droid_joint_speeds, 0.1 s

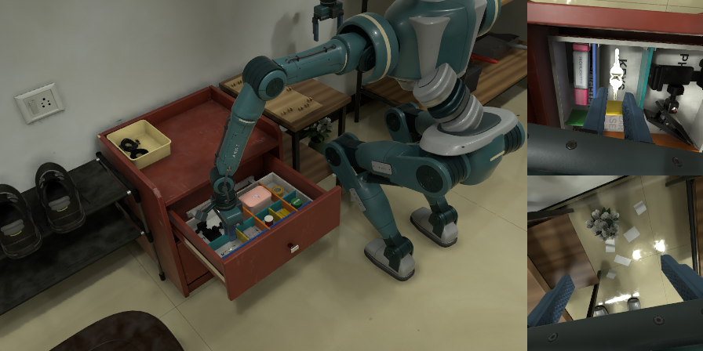R joints 92 15 -99 53 -84 85 -143, 604 -130 598, -1 0 -100, -1 -100 0, 110. L joints 9 99 -91 77 159 -23 15, 82 673 381, 0 1 -100, 100 -7 0, 20. Torso joints 52. Base. Camera -805 1071 1386, 66 -40 -64, -56 -83 -7

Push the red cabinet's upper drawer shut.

[-0.02, -0.01, 0.00, -0.02, 0.00, -0.01, -0.01, 0.00, 0.79, 0.35, -0.52, 0.54, -0.92, 0.09, -0.41, 1.00, 0.007, 0.000, 0.000, 0.00]
